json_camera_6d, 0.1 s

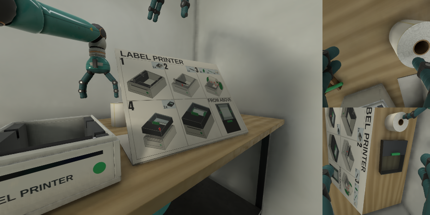R 17 -289 388, -20 91 36, -62 -40 67, 126, tips 0 -75 146, 12 74 147, -12 74 147. L -254 -54 523, 0 99 12, 99 -2 15, 111, tips 0 65 146, 12 -63 147, -12 -63 147. Base. Head 6 7. Camera 146, 0 -99 -12
{"right": {"position": [0.017, -0.289, 0.388], "rotation": [-0.757, 0.086, -0.648, -0.621, -0.403, 0.672], "gripper": 0.126, "thumb": [0.000, -0.075, 0.146], "index": [0.012, 0.074, 0.147], "middle": [-0.012, 0.074, 0.147]}, "left": {"position": [-0.254, -0.054, 0.523], "rotation": [-0.149, -0.123, 0.981, 0.989, -0.021, 0.148], "gripper": 0.111, "thumb": [0.000, 0.065, 0.146], "index": [0.012, -0.063, 0.147], "middle": [-0.012, -0.063, 0.147]}, "base": [0.000, 0.000, 0.000], "head": [0.099, 0.121]}

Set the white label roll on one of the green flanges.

{"right": {"position": [0.017, -0.289, 0.388], "rotation": [-0.757, 0.086, -0.648, -0.621, -0.403, 0.672], "gripper": 0.126, "thumb": [0.000, -0.075, 0.146], "index": [0.012, 0.074, 0.147], "middle": [-0.012, 0.074, 0.147]}, "left": {"position": [-0.228, -0.057, 0.530], "rotation": [-0.302, -0.119, 0.946, 0.953, -0.039, 0.299], "gripper": 0.111, "thumb": [0.000, 0.064, 0.145], "index": [0.012, -0.063, 0.147], "middle": [-0.012, -0.063, 0.147]}, "base": [0.000, 0.000, 0.000], "head": [0.096, 0.121]}
